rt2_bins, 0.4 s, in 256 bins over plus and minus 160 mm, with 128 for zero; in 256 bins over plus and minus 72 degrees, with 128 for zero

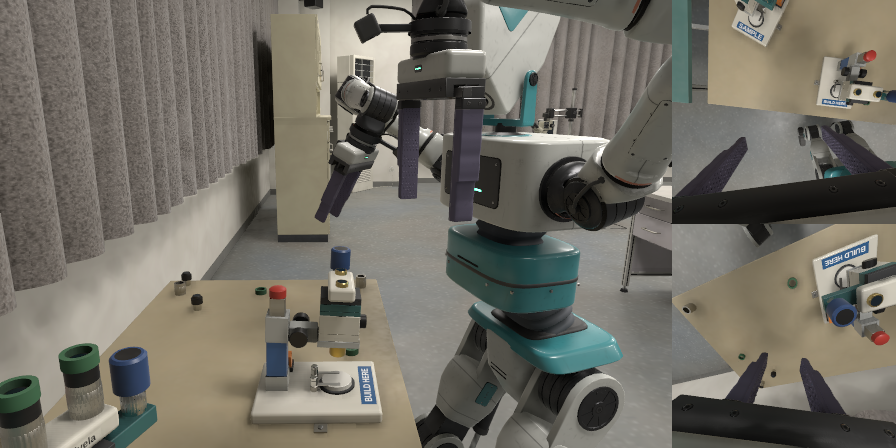R 407 -142 1063, 34 -28 -90, 68 74 2, 56. L 401 330 1178, 0 0 -100, 0 -100 0, 128. Base. Camera 666 843 1284, -26 -94 -24, -96 27 0

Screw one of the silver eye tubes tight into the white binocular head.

0 108 50 101 136 137 132 143 128 128 128 128 128 128 0 128 128 128
